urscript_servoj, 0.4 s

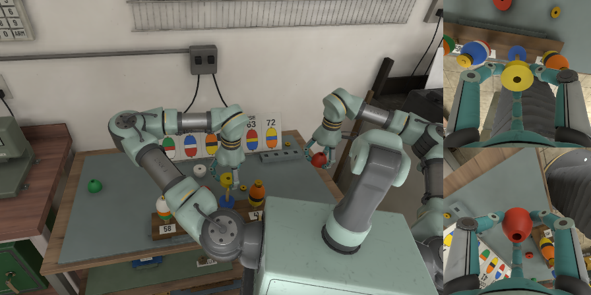R joints 100 22 -88 92 -120 117 66, 511 -75 228, 0 0 -100, -82 57 -1, 48, tips 0 -32 146, 28 16 146, -28 16 146. L joints 112 56 -97 132 -109 110 9, 356 241 224, 0 0 -100, 86 -52 0, 48, tips 0 32 146, 28 -16 146, -27 -16 145. Torso joints 288. Base. Camera -291 187 890, 77 10 -63, 15 -99 3
servoj([1.7516, 0.3842, -1.5411, 1.6043, -2.0953, 2.0441, 1.1503]) # right
rq_move(168) # right
set_thumb([0.000, -0.032, 0.146]) # right
set_index([0.028, 0.016, 0.146]) # right
set_middle([-0.028, 0.016, 0.146]) # right
servoj([1.9488, 0.9734, -1.6941, 2.3109, -1.9070, 1.9128, 0.1625]) # left
rq_move(170) # left
set_thumb([0.000, 0.032, 0.146]) # left
set_index([0.028, -0.016, 0.146]) # left
set_middle([-0.027, -0.016, 0.145]) # left
set_torso([0.288])
set_base([0.000, 0.000, 0.0000])

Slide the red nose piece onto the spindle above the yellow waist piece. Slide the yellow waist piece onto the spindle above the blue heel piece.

rq_move(196) # right
set_thumb([0.000, -0.012, 0.138]) # right
set_index([0.002, 0.002, 0.133]) # right
set_middle([-0.003, 0.001, 0.134]) # right
servoj([1.8767, 0.9775, -1.7336, 2.3400, -1.9706, 1.8427, 0.2163]) # left
rq_move(196) # left
set_thumb([0.000, 0.011, 0.138]) # left
set_index([0.000, 0.000, 0.132]) # left
set_middle([0.000, 0.000, 0.131]) # left
set_base([0.000, 0.000, 0.0001])
